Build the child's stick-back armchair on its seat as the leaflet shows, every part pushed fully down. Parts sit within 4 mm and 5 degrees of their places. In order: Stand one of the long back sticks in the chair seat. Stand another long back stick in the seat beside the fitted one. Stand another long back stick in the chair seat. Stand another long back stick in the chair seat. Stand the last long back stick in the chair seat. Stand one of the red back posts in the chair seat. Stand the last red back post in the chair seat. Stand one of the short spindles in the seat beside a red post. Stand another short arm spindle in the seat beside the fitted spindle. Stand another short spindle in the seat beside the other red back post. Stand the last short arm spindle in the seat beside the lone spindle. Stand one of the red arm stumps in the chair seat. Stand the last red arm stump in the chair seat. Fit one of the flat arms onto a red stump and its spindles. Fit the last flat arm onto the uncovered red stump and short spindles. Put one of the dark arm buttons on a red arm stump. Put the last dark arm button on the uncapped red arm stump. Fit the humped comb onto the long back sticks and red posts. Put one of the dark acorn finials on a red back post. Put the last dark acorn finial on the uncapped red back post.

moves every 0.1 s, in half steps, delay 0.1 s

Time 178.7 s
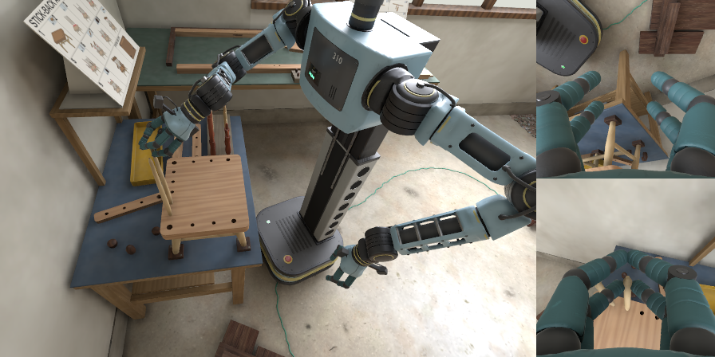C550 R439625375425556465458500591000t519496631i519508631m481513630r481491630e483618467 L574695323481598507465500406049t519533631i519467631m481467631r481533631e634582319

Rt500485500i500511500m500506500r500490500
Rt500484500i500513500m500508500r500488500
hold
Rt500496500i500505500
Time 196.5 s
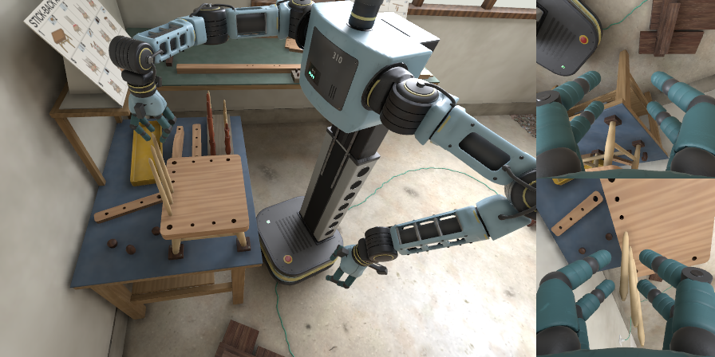C550 R438628392500600500600500491028t519478631i519522631m481521631r481479631e472581461 L574695323481598507465500406049t519533631i519467631m481467631r481533631e634582319

R503478503
R503460503t500501500i500499500
R501446504
R501446504
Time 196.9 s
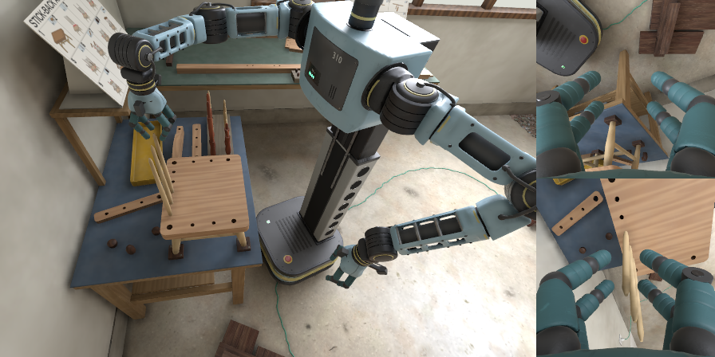C550 R438625392500600500600500491028t519478631i519522631m481521631r481479631e472580461 L574695323481598507465500406049t519533631i519467631m481467631r481533631e634582319

R500460503
hold
hold
hold
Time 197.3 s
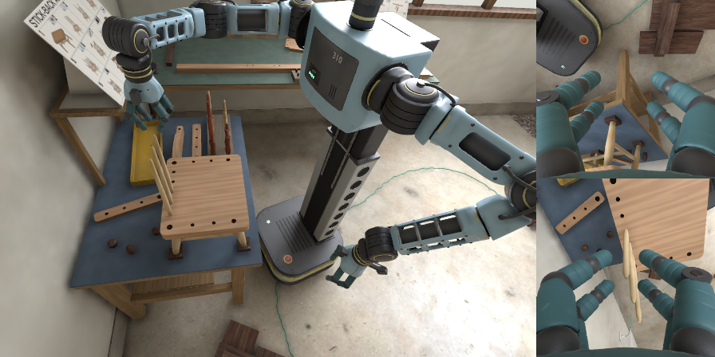C550 R438618392500600500600500491026t519479631i519521631m481521631r481479631e472577460 L574695323481598507465500406049t519533631i519467631m481467631r481533631e634582319

R503498503
hold
R503494503 L501494501
R501480504e501484499 L501482501e500484500
R501462504e501464499 L500462503e501466501
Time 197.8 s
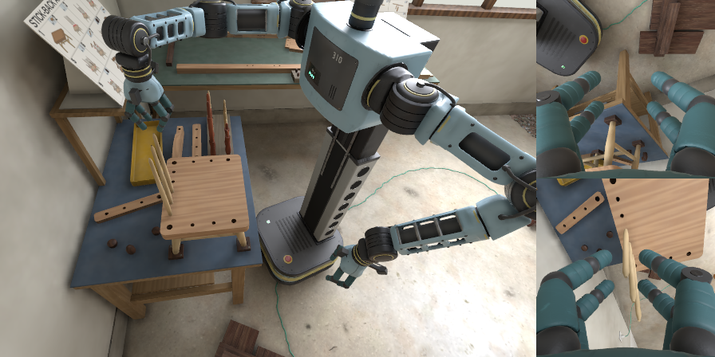C550 R438618392500600500600500491026t519479631i519521631m481521631r481479631e472577460 L574695323481598507465500406049t519533631i519467631m481467631r481533631e634582319

R501444504e501446499 L500444503e501448501
R503436503e500438497 L501436504e501440501
R503436503e500438497 L503436503e500438500
R501446501e500444497 L503446503e495442494
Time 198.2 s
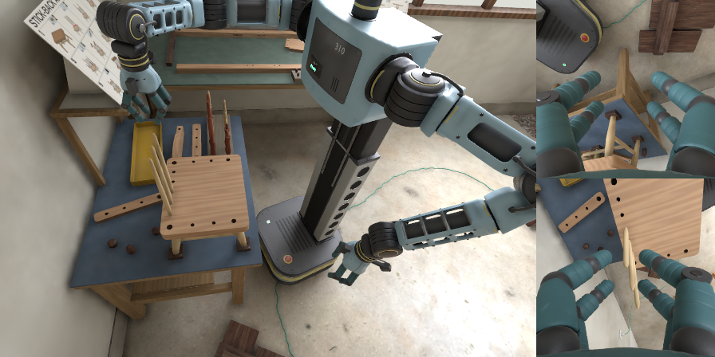C550 R438610392500600500600500491026t519479631i519521631m481521631r481479631e472569460 L574687323480598507466500406049t519533631i519467631m481467631r481533631e635575320

R500464503e501462499 L501462501e490460493
Le496478496
hold
hold
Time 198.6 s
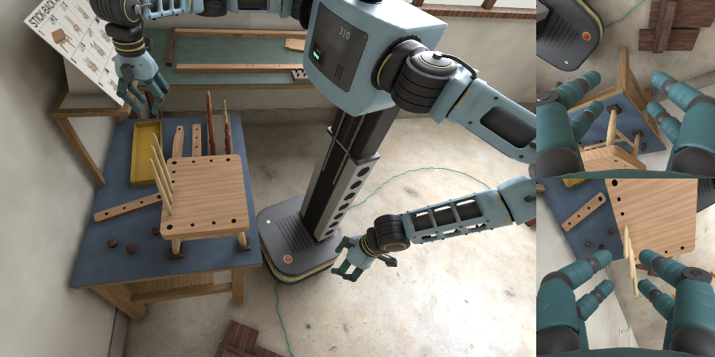C550 R438603392500600500600500491026t519479631i519521631m481521631r481479631e472562460 L574680323481598507465500406049t519533631i519467631m481467631r481533631e634568319

hold
R506508533500498500500
R509520563500494500500
R511536599499488499500
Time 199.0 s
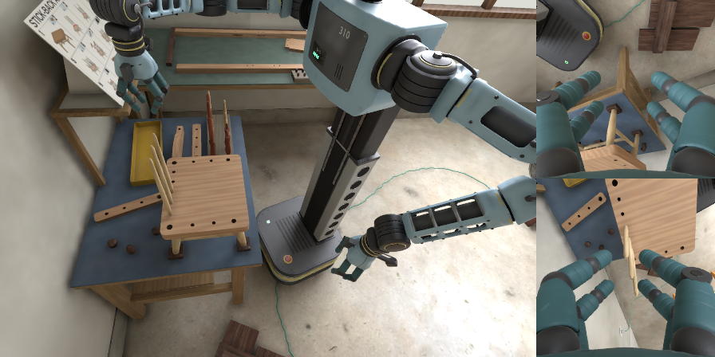C550 R438603393500600500600500491026t519479631i519521631m481521631r481479631e472562461 L574680323481598507465500406049t519533631i519467631m481467631r481533631e634568319

R513544622499480499500
R515548636499476499500
R516550641501474499500
R518552639501474499500
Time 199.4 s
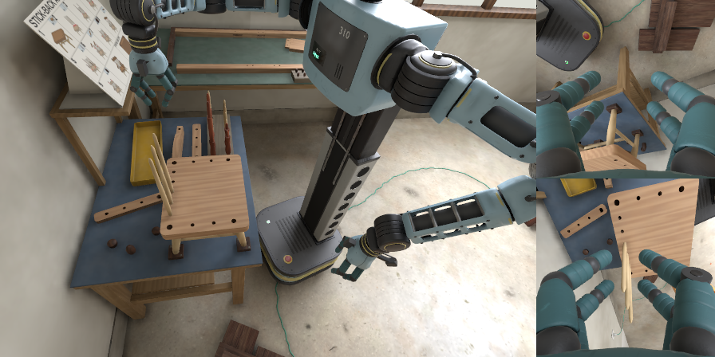C550 R440610410499600499600501500026t519479631i519521631m481521631r481479631e470567480 L574680324481598507465500406049t519533631i519467631m481467631r481533631e634568319

R518554639501472499500
R518554639501472499500
R516554641501474499500
R518556639501474499500
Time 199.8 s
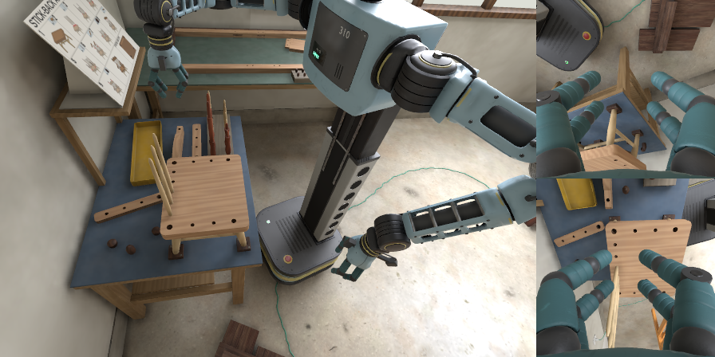C550 R442618432499600499599501515026t519479631i519521631m481521631r481479631e475571502 L574680324481598507465500406049t519533631i519467631m481467631r481533631e634568319

R516558638501474499500
R518558636501474499500
R518560634501474499500
R519560632501474499500
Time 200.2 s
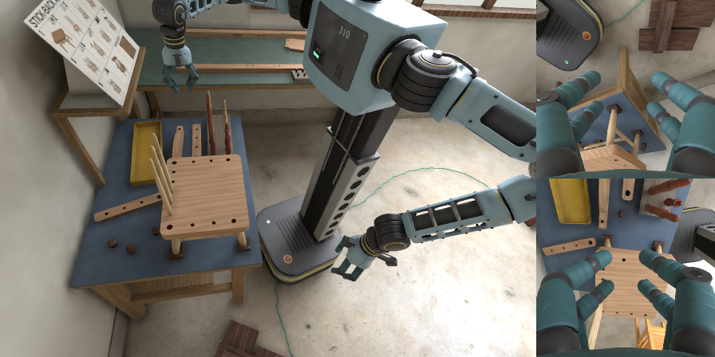C550 R445628454499600499596501529026t519479631i519521631m481521631r481479631e485571520 L574680324481598507465500406049t519533631i519467631m481467631r481533631e634568319

R521562631500474500500
R521564631500474500500
R522568630500474500500
R522568627500474500500
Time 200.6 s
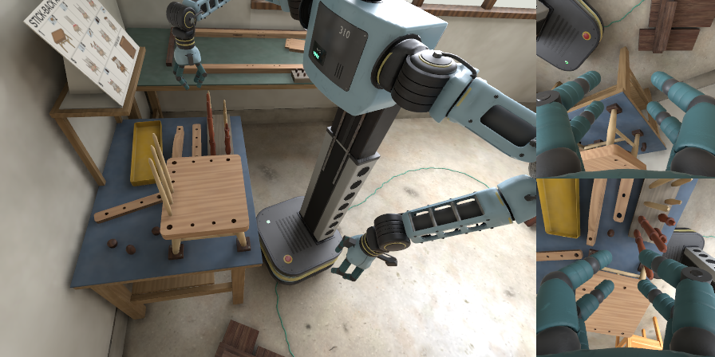C550 R447638476500600499590501543026t519479631i519521631m481521631r481479631e498568532 L574680324481598507465500406049t519533631i519467631m481467631r481533631e634568319

R522568627500474500500
R524568625500474500500
R523566621501476501500
R518560593501480501500
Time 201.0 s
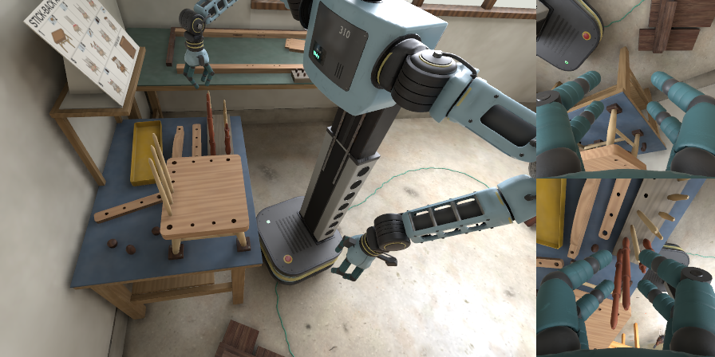C550 R451650497500600499583500556026t519479631i519521631m481521631r481479631e507564538 L574680324481598507465500406049t519533631i519467631m481467631r481533631e634568319

R513552561
R507536531
R504518513501498501500
hold
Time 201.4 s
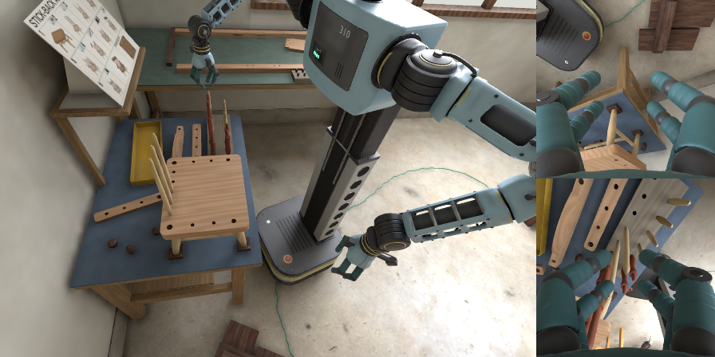C550 R453659509500600499577500563026t519479631i519521631m481521631r481479631e510562539 L574680324481598507465500406049t519533631i519467631m481467631r481533631e634568319

hold
hold
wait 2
R500500497
hold
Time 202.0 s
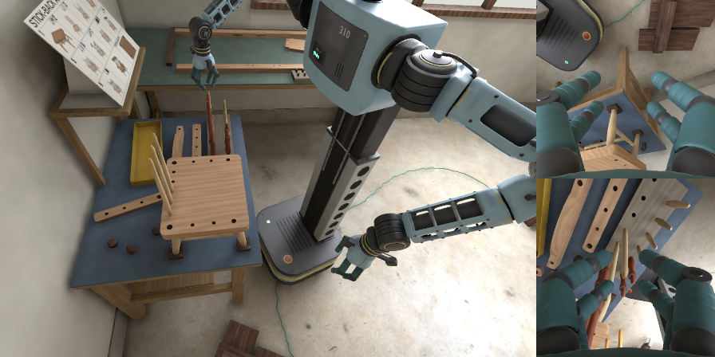C550 R453660510500600500577500564026t519479631i519521631m481521631r481479631e510562539 L574680324481598507465500406049t519533631i519467631m481467631r481533631e634568319

hold
R501498499
R501498499
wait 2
R501520499
R500540500
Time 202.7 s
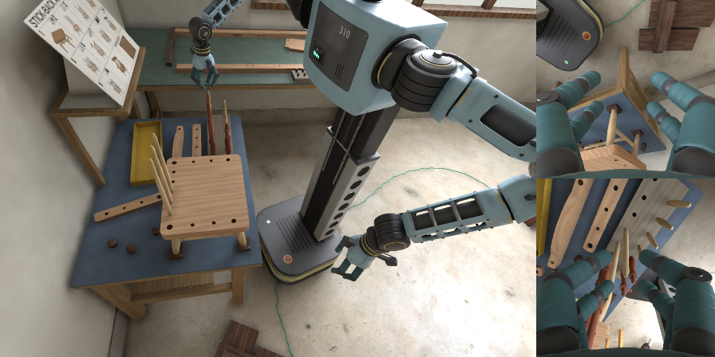C550 R453660509500600500577500564026t519479631i519521631m481521631r481479631e509563539 L574680324481598507465500406049t519533631i519467631m481467631r481533631e634568319

R500554500
R500552500
R501536501500500500500
hold
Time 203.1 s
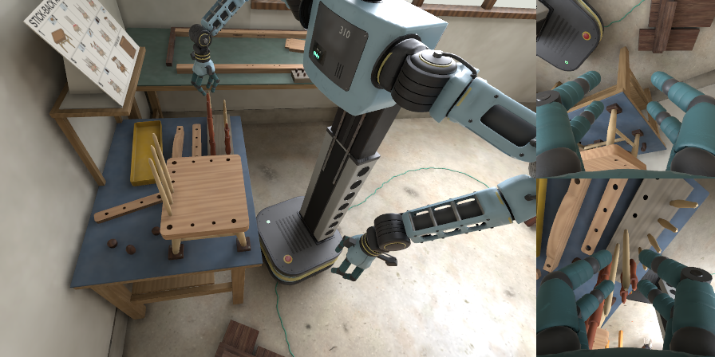C550 R453667509500600500577500564026t519479631i519521631m481521631r481479631e506566538 L574680324481598507465500406049t519533631i519467631m481467631r481533631e634568319

hold
R503500500t500504500i500495500m500495500r500505500
hold
Rt500504500i500495500m500495500
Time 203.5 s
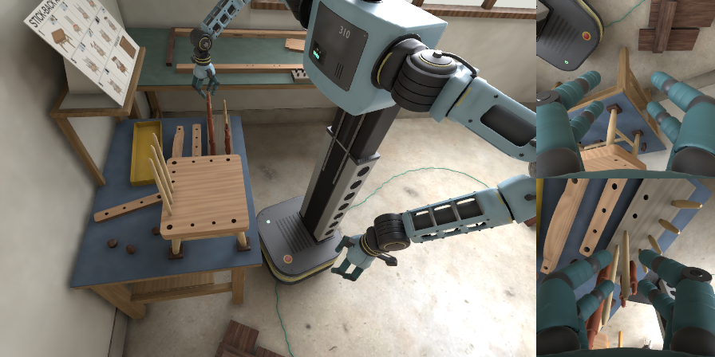C550 R453670509500600500577500564024t519480631i519520631m481521631r481480631e506567537 L574680324481598507465500406049t519533631i519467631m481467631r481533631e634568319

R500500500t500504500i500495500m500495500r500505500
Rt500504500i500495500m500495500r500505500
Rt500504500i500495500m500495500
Rt500504500i500495500m500495500r500505500
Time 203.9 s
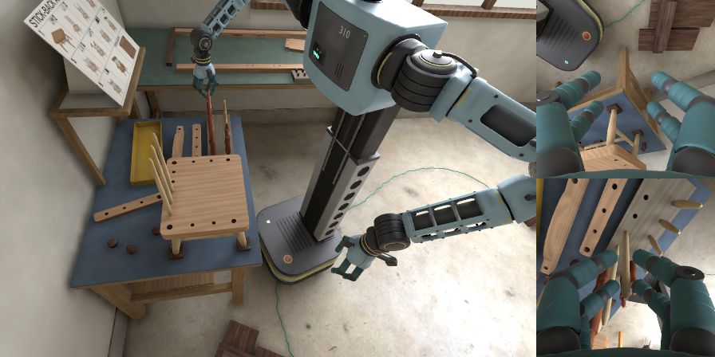C550 R453670509500600500577500564013t519485631i519514631m481514631r481486631e505567537 L574680324481598507465500406049t519533631i519467631m481467631r481533631e634568319

Rt500504500i500495500m500495500r500505500
Rt500504500i500495500m500499500r500499500
Rt500504501i500495500r500499500
Rt500504500i500496500m500500499
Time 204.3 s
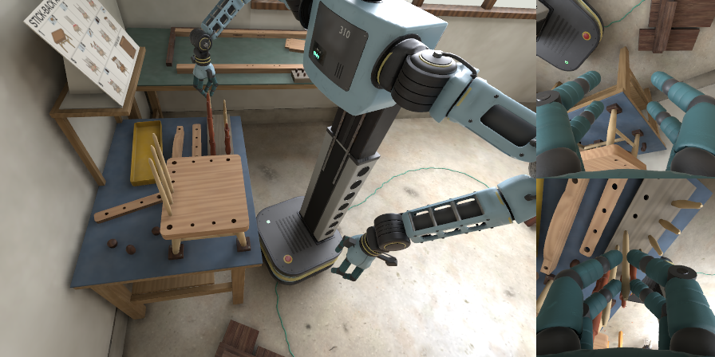C550 R453670509500600500577500564002t519490631i519508631m481512632r481488632e505567537 L574680324481598507465500406049t519533631i519467631m481467631r481533631e634568319

Rt500505500
Rt500505497i500492496m500490496r500510496
Rt500506496i500489494m500487495r500513495
Rt500501498i500495497m500494498r500506498
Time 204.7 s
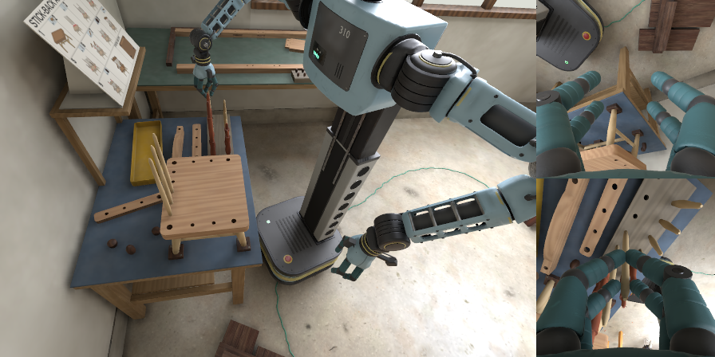C550 R453670509500600500577500564000t519494631i519506632m481511631r481488631e505567537 L574680324481598507465500406049t519533631i519467631m481467631r481533631e634568319

Rt500501499
hold
hold
R501472501
R500444500
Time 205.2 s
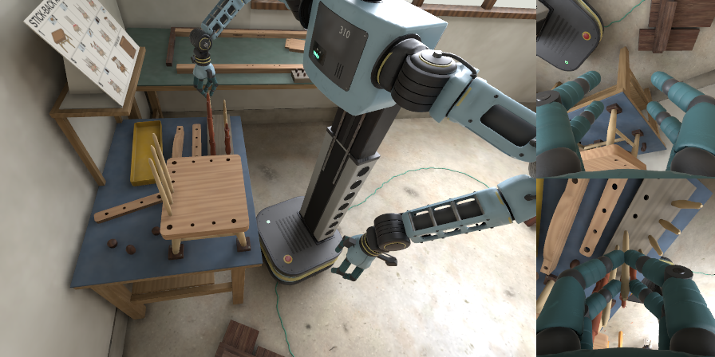C550 R453670509500600500577500564000t519492630i519505631m481510631r481488631e505567537 L574680324481598507465500406049t519533631i519467631m481467631r481533631e634568319

R499420499
R496412493i500497498
R488412487
R480414478500502497500t500501499
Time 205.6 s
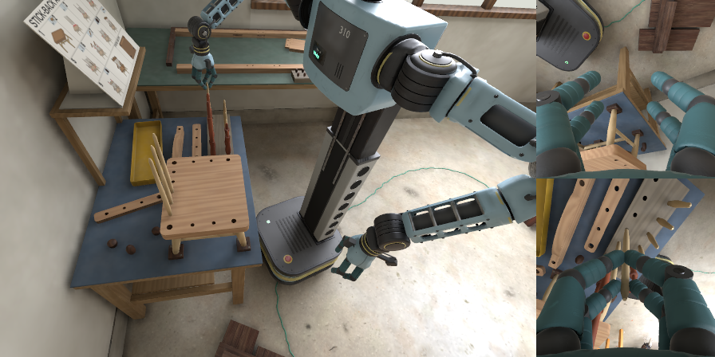C550 R452657508499600500577501564000t519492630i519506630m481510631r481488631e509563539 L574680324481598507465500406049t519533631i519467631m481467631r481533631e634568319

R469414466500504497500
R461416455
R453414440500506500500t500502500
R449416427500506500500
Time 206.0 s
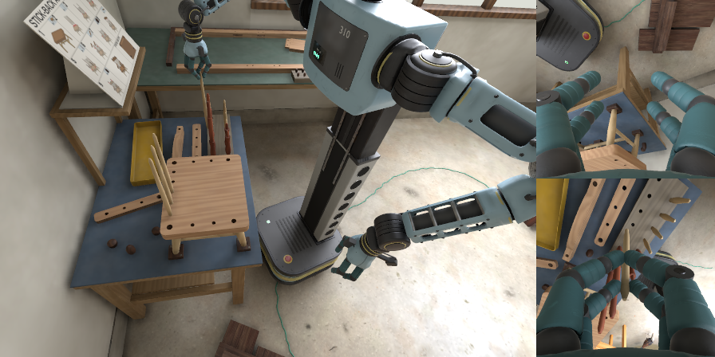C550 R447644503500600500578500562000t519492630i519505630m481510631r481488631e509561539 L574680324481598507465500406049t519533631i519467631m481467631r481533631e634568319

R445416415500508500500
R447420405500510500500
R451424395500510500500t500502499i500496499e425522449
R459430388500510500500e423514441
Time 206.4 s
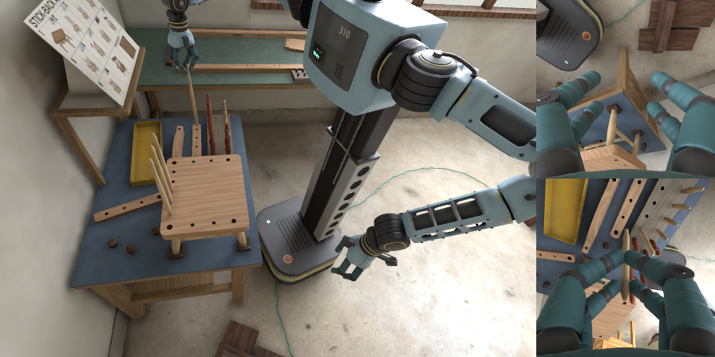C550 R438630489500600500581500558000t519492631i519506630m481510631r481488631e501565535 L574680324481598507465500406049t519533631i519467631m481467631r481533631e634568319

R469436381500508500500e424510434
R477442376500508500500
R486452374501508501500
R493460370500510500500
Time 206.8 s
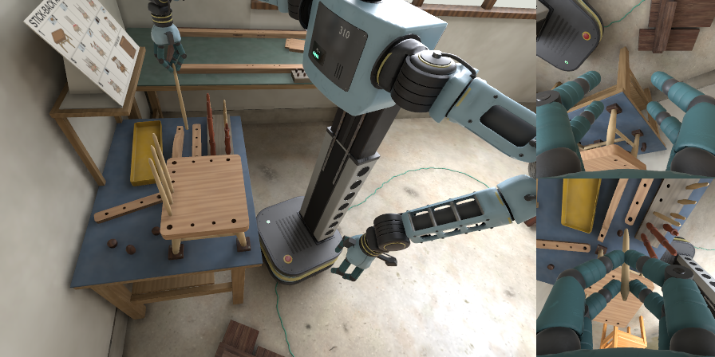C550 R433620470501600500584499554000t519492630i519505631m481510631r481488631e489568524 L574680324481598507465500406049t519533631i519467631m481467631r481533631e634568319

R500470366499510501500
R503476363499510501500
R508486362499508501500
R511492359499508501500 L501500501
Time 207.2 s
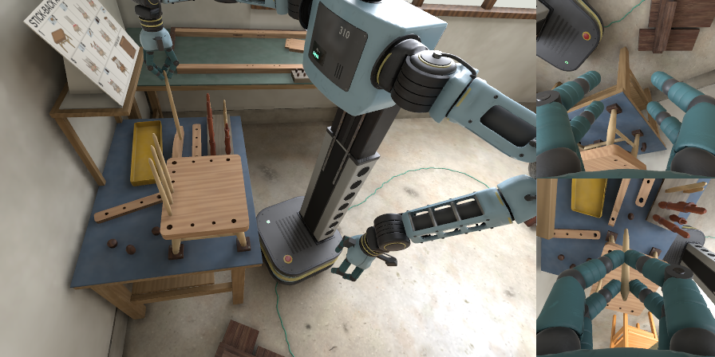C550 R432615448501600500587499549000t519492630i519505631m481510631r481488631e479569510 L574680324481598507465500406049t519533631i519467631m481467631r481533631e634568319

R512496358500508500500
R512498360500508500500
R510498370499508501500
R507498384499508501500
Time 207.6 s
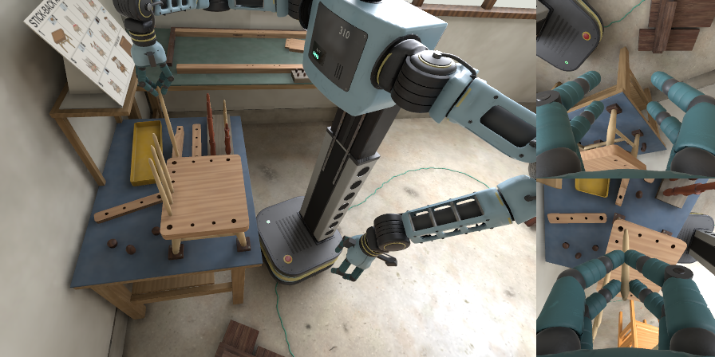C550 R434614424501600501589499545000t519492630i519505631m481510631r481488631e472570492 L574680324481598507465500406049t519533631i519467631m481467631r481533631e634568319

R505500403
R504500419499504501500
R504504439
R501512458
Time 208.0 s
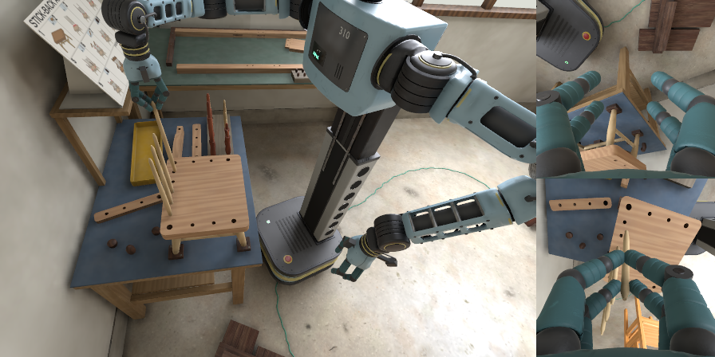C550 R434614408501600501591499542000t519492630i519505631m481510631r481488631e470570476 L574680323481598507465500406049t519533631i519467631m481467631r481533631e634568319

R499526476
R500538489
R501532499
hold
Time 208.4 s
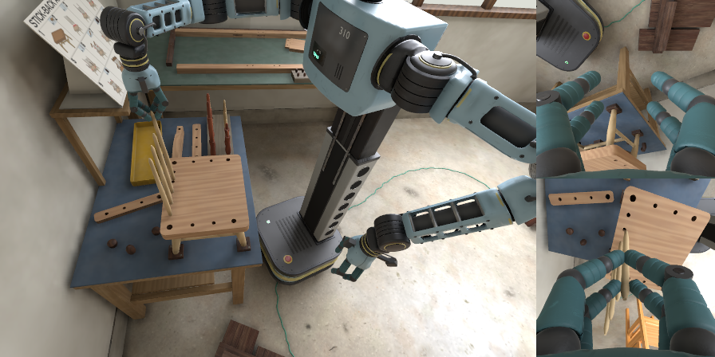C550 R434619403501600500591499542000t519492630i519505631m481510631r481488631e470571470 L574680323481598507465500406049t519533631i519467631m481467631r481533631e634568319

R501506504t500501499
Ri500497498
hold
hold
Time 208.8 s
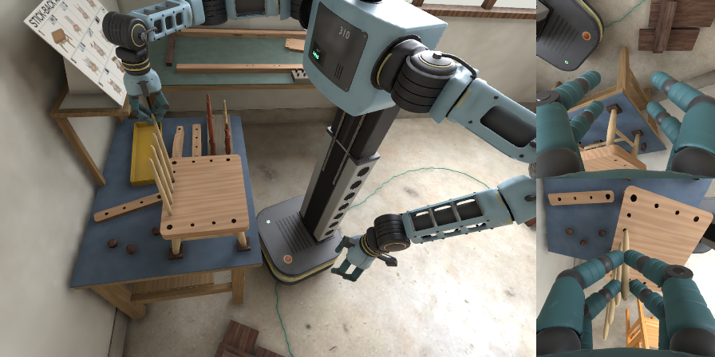C550 R434620403500600500591499542000t519492630i519505630m481510631r481488631e471572470 L574680324481598507465500406049t519533631i519467631m481467631r481533631e634568319

Ri500497499
Rt500502500
R503498506
hold
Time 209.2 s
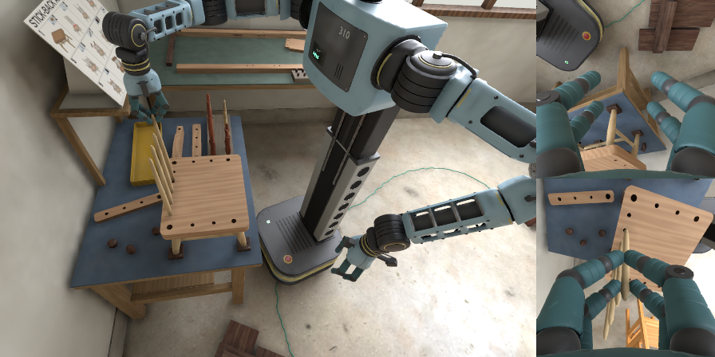C550 R434620403500600500591500542000t519492630i519505630m481510631r481488631e471572470 L574680323481598507465500406049t519533631i519467631m481467631r481533631e634568319

hold
R501500504t500502499i500496499
hold
hold
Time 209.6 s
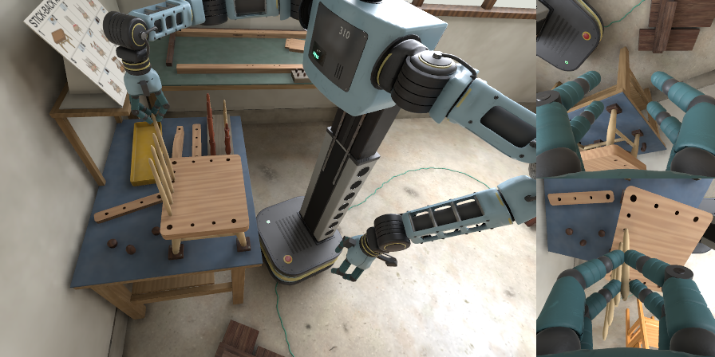C550 R434620403500600500591500542000t519492630i519505631m481510631r481488631e470572471 L574680324481598507465500406049t519533631i519467631m481467631r481533631e634568319

Ri500496498
hold
R500498503
R499500501
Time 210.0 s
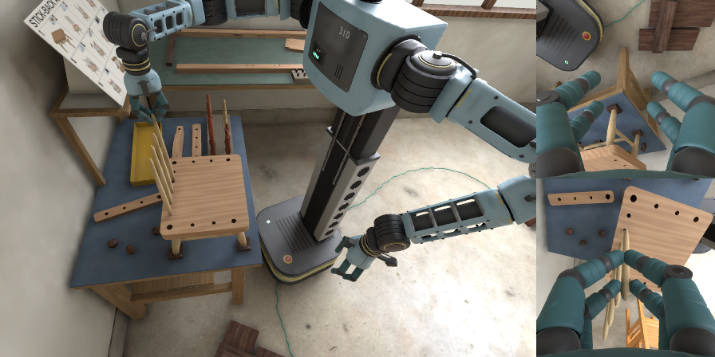C550 R434620403501600500591499542000t519492630i519505631m481510631r481488631e471572471 L574680324481598507465500406049t519533631i519467631m481467631r481533631e634568319

hold
R497502500
R496502501
R496502501
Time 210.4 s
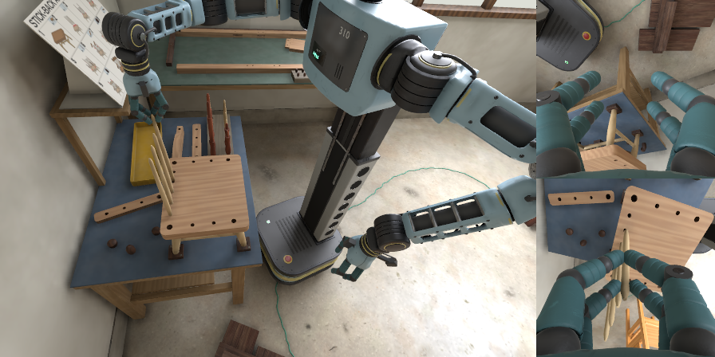C550 R434621403501600500591499542000t519492630i519505630m481510631r481488631e471572470 L574680324481598507465500406049t519533631i519467631m481467631r481533631e634568319

R497502503
R500504503i500497498
R500504503
R500506503
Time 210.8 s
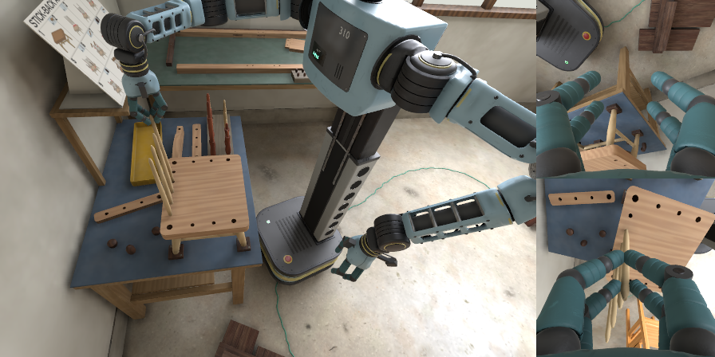C550 R433621403501600500591499542000t519492630i519505630m481510631r481488631e471572469 L574680324481598507465500406049t519533631i519467631m481467631r481533631e634568319

Ri500497499
R501504504
R503504503
R503504503
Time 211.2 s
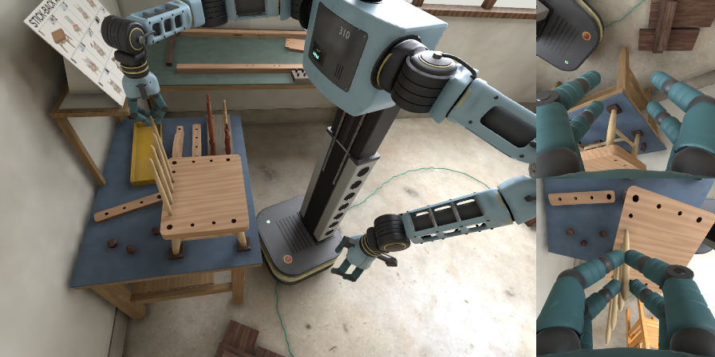C550 R433622403501600500591499542000t519492630i519506630m481510631r481488631e471572469 L574680323481598507465500406049t519533631i519467631m481467631r481533631e634568319

R503504503
hold
R500500503
hold
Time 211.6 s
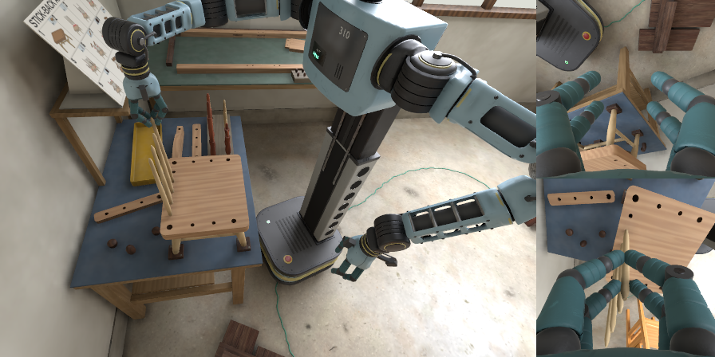C550 R433623403500600500591499542000t519492630i519506630m481510631r481488631e471573469 L574680324481598507465500406049t519533631i519467631m481467631r481533631e634568319

Ri500496498
hold
R503500503
R504510504i500496499
R507520504
R507528504
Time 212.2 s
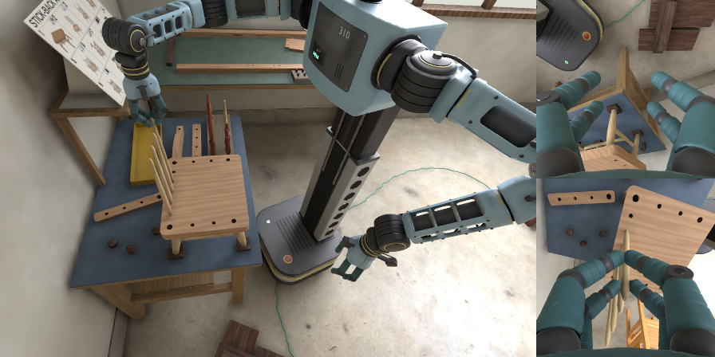C550 R433623403500600500591500542000t519492630i519505630m481510631r481488631e471573469 L574680323481598507465500406049t519533631i519467631m481467631r481533631e634568319

R508530503
hold
Ri500497498
R503502503
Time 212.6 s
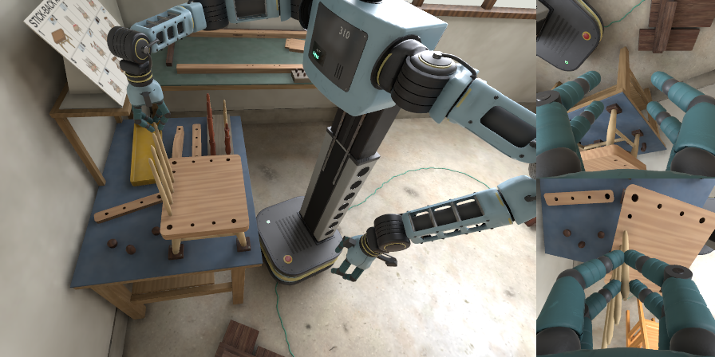C550 R434628403500600500591500542000t519492630i519505631m481510631r481488631e471575470 L574680324481598507465500406049t519533631i519467631m481467631r481533631e634568319

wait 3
Rt500500499i500498499m500496498r500504498
Rt500495500i500505500m500502499r500499499
Rt500489501i500513501m500508500r500493500
Rt500488501i500515501m500510500r500491500
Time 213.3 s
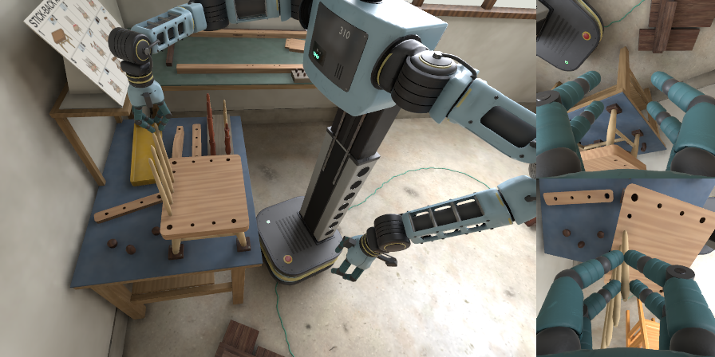C550 R434628403501600500591500542002t519489630i519507630m481512630r481487631e471575470 L574680323481598507465500406049t519533631i519467631m481467631r481533631e634568319

Rm500509501
hold
Rm500502500
hold
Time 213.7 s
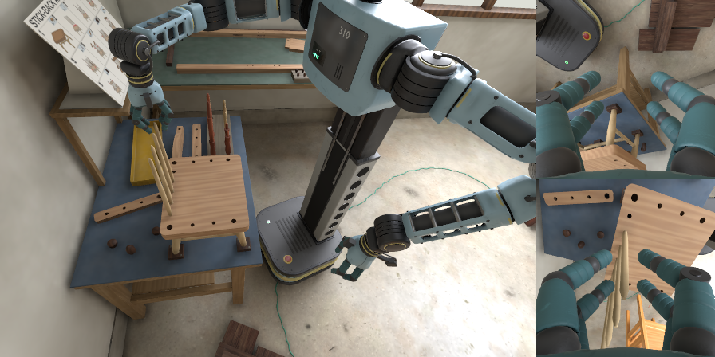C550 R434628403501600500591499542025t519479631i519520631m481521631r481479631e471575470 L574680324481598507465500406049t519533631i519467631m481467631r481533631e634568319

R500486503
R500460503
R501440516
R500430535
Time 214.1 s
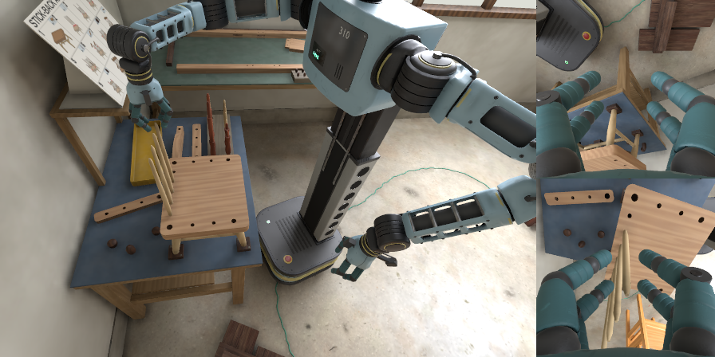C550 R434625403500600500591500542026t519479631i519521631m481521631r481479631e471574470 L574680323481598507465500406049t519533631i519467631m481467631r481533631e634568319

R503438568
R504452601
R508470629
R512484642
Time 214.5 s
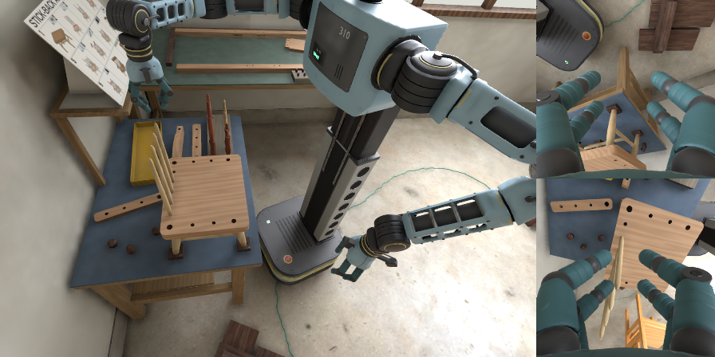C550 R434616413500600500591500542026t519479631i519521631m481521631r481479631e470571479 L574680323481598507465500406049t519533631i519467631m481467631r481533631e634568319

R519496646
R525508647501502499500
R529518643
R535530640
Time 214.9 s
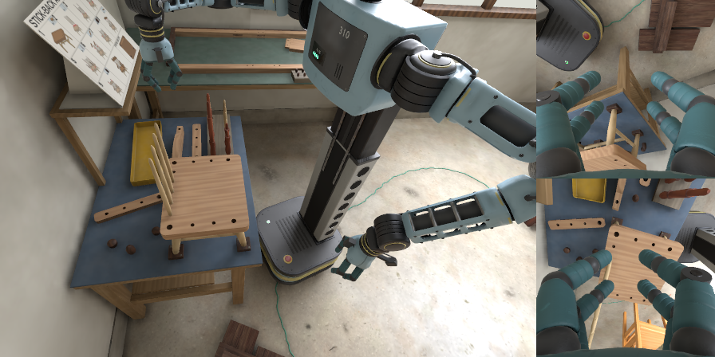C550 R437615436499600499591501542026t519479631i519521631m481521631r481479631e474571500 L574680324481598507465500406049t519533631i519467631m481467631r481533631e634568319

R536540636
R539550633
R541560629
R542568625
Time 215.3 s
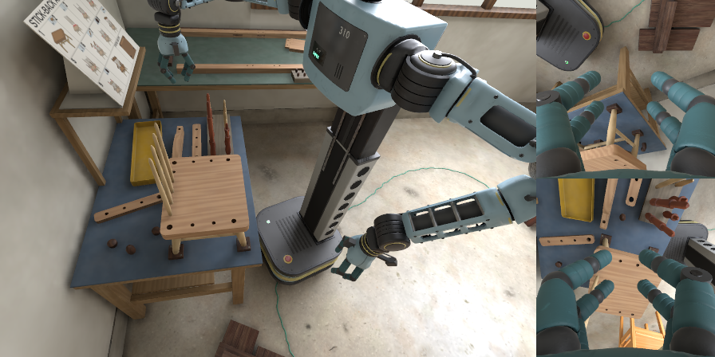C550 R442622458499600500591501542026t519479631i519521631m481521631r481479631e485570519 L574680324481598507465500406049t519533631i519467631m481467631r481533631e634568319

R544574618
R543580613
R542586606500500500500
R540592602
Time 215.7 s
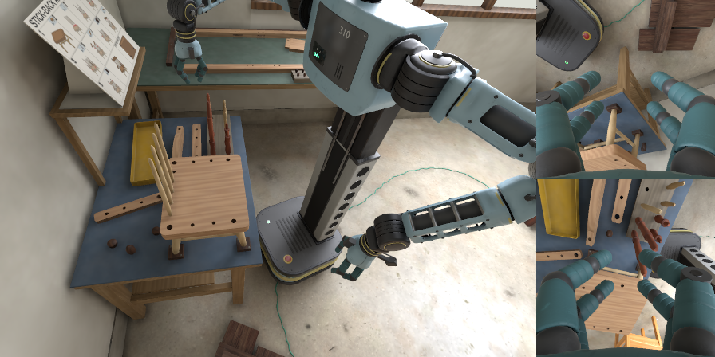C550 R449634478500600500591500542026t519479631i519521631m481521631r481479631e498567532 L574680324481598507465500406049t519533631i519467631m481467631r481533631e634568319

R538596596
R532598587
R526594569
R518582546
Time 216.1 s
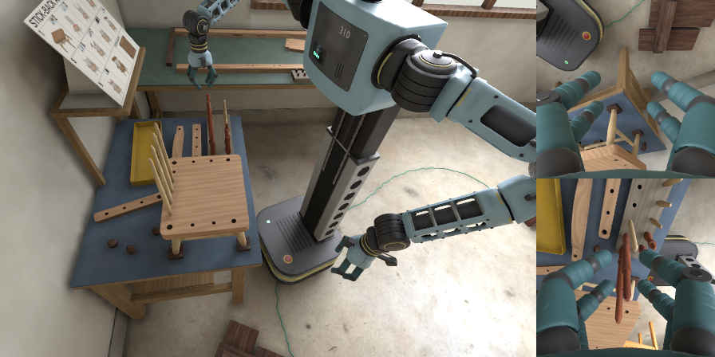C550 R454650493500600500591500542026t519479631i519521631m481521631r481479631e507564538 L574680324481598507465500406049t519533631i519467631m481467631r481533631e634568319

R511562523
R505534509
R503514503
hold
